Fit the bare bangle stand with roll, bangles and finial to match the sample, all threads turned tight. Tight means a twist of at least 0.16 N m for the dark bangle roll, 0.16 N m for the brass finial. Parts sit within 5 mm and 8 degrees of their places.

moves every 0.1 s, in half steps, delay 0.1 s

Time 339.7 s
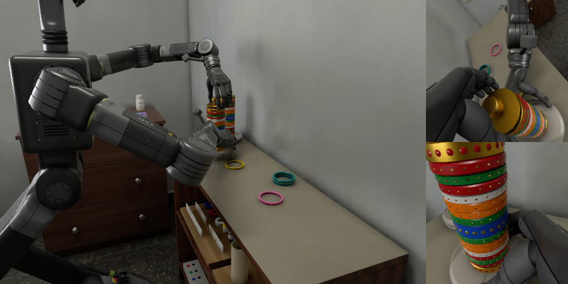C519 R504601541474571565586485550096t517490622i521605624m504605625r488605622l472602604e488565419 L503559545500600500462500592079t515500624i521406625m504406626r488406622l472405607e425516592

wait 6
Rr499497501
hold
Lt500498500i500501500r500501500l500501500
Lt500494500i500505500m500504500r500505500l500504502
L498498499l500505502
Lt500495500i500505500m500504500r500505500l500506502
Lt500495500i500505500m500505500r500505500
Lt500499500i499500500m500505499
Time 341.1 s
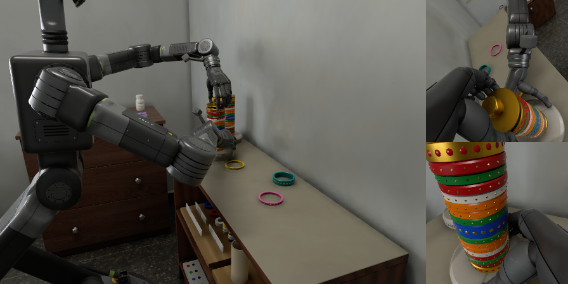C519 R504601541474571565586485550096t517490622i521605624m504605625r488605622l472602604e488565419 L503559545500600500462500592068t515495624i521411625m504411626r488413622l472412610e425516592

Lt500492500i500504500m500501499r500504500l500502500
Lt501479499i500511500m500504499
Rr498497501 Lt502467495i500517499m501507499
Lt502470496m501508499
Lt502473496m501510499r500502500l500502500
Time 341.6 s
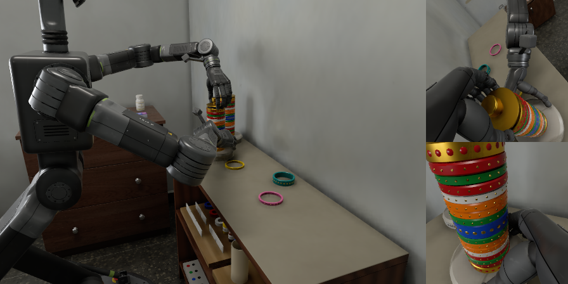C519 R504601541474571565585485550096t516490622i521605624m504605625r487605622l472602604e488565419 L503559545499600500462500592064t515491624i522412625m504411625r488416622l472415610e424516593

Lt501478498i498514500m500509500
Lt500482499i498512500m500506500
Rr499497500 Lt500485499i499510500
Lt499486499i499508500
L500496500500516500500t500484499i499510500
L500496500500538500500t500483499r500501500e527504480
Rt494504501r499497501 L500496500500556500500r500502500
L496496499500562500500t499484499i500511500r500502500
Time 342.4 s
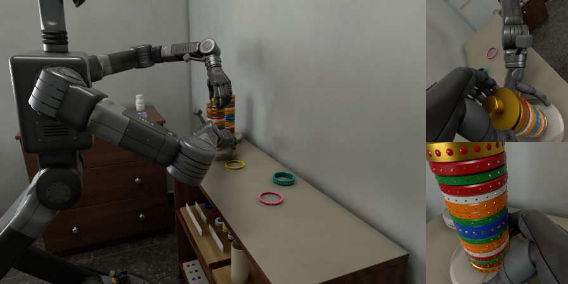C519 R504601541474571565585485550096t517490622i521605624m504605625r487605621l472602604e488565419 L504559545500600500476500597064t516491625i520412625m503412626r488418622l472416610e429517589

L494496498500564500500t499487499m502505499
Rr499498501 L494496498500564500500t497489499i501510500r500499500e552498451
L496494500500562500500t496490499i501509500
Rr499498501 L497494501500562500500t494490499i501509500m501504500
L497496501500564500500t493489499m501503500r500501500
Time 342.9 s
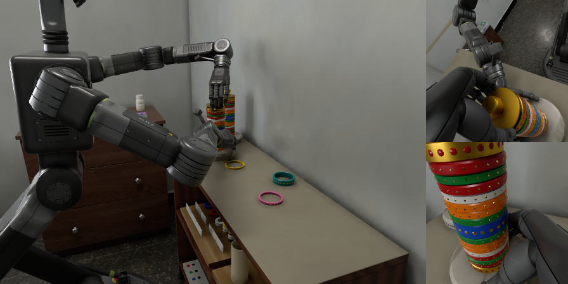C519 R504601541474571565586485550096t517490623i521605624m504605625r488605621l472602604e488565419 L503559545500600500528500596063t518491625i521411625m503413625r487418622l472416610e440518578

Rr499498501 L500496500500562500500i500509500r501503500
Rt494504500 L501494498500546500500
Lt489488498m502507499
Rt494505500 Lt495485498i500510500m502507499r500499500
L495494502t498487499i500509500
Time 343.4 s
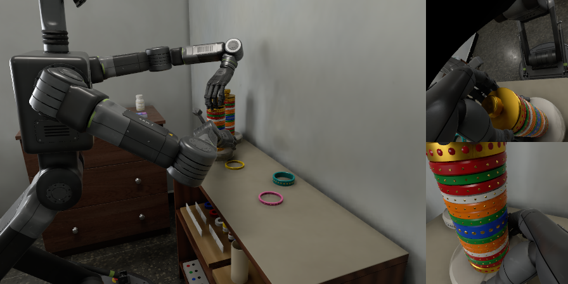C519 R504601541474571565586485550096t517490623i521605624m504605625r488605622l472602604e488565419 L504559545500600500560500580063t513490624i521413625m503412626r488420622l472416610e447518570

Rt494505501 L495494502500502500500t499489499i500508500m502505499
Lt499491499i500507500m502504499
Lr500501500
Lt500492500m502505499
Li500506500m501505499
Rt495504500
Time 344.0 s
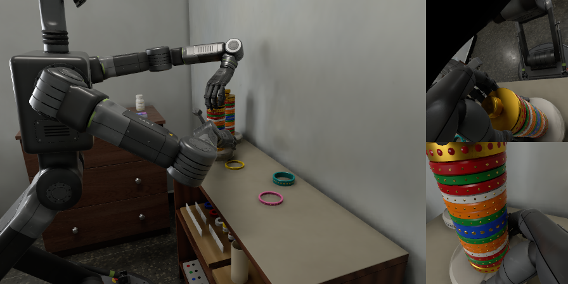C519 R504601541474571565586485550096t517490623i521605624m504605625r488605622l472602604e488565419 L504559545500600500561500580064t513491624i521413625m504411626r488419622l472416610e447518570

Lt501489500i500507500r500499500
Lt501488499i500508500m500506499
Lt501486499
Li500509500r500501500
Lt501487499
Lt501492500i500505500m500504500
Lt500499500i500501500m500501500r500499500
Rt495504500 Lt500501500i500499500m500499500r500498500l500499500
Rr498498500 Lt500501500i500499500m500498500r500497500l500498500
Lt500502500i500498500m500498500r500497500
Lt500502500i500498500m500498500r500497500l500497500
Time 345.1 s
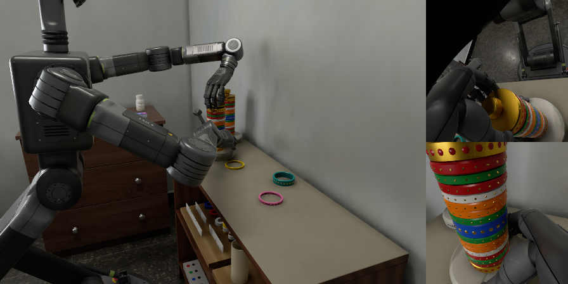C519 R504601541474571565585485550096t517490622i521605624m504605625r487606621l472602604e488565419 L503559546500600500561500580068t513493624i520411625m504409626r488417622l472415610e447518570

Lt501508500i500494500m500495500r500491500l500492498
Lt501507500r500490500l500492498
Lt502504500i501498500m500499500
Rr499498501 Ll500497499
hold
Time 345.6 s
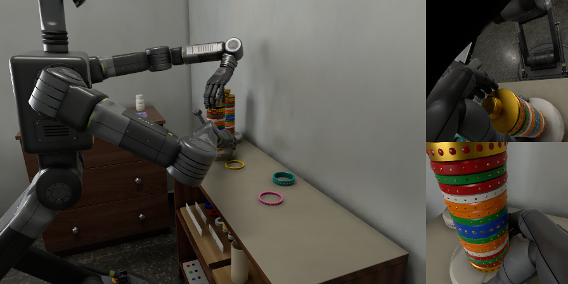C519 R504601541474571565585485550096t517490622i521605624m504605625r487605621l472602604e488565419 L504559546500600500560500580079t515500624i521406626m504405626r488406622l472405607e447518569

hold
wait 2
Rr498498501 L498498499500486500500
L498498499500450500500e470498547
L498498499500418500500
L497498501500400500500e428496586
